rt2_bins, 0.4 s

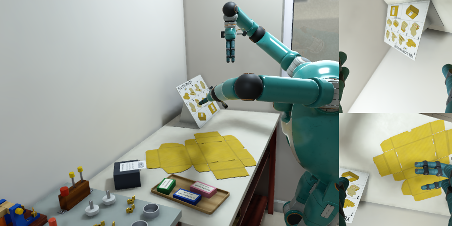R 387 -208 469, 0 0 -100, 0 100 0, 126, tips 0 -75 146, 12 74 147, -12 74 147. L 479 -118 299, 19 -95 -26, 80 30 -51, 126, tips 0 75 145, 12 -74 147, -12 -74 147. Base. Camera 391 1384 693, 20 -93 -30, -98 -18 -7

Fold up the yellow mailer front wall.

0 128 128 128 128 128 128 0 128 128 128 128 128 128 128 128 128 163 134 57 198 186 218 0 128 128 128 128 128 128 128 128 128 128 128 128
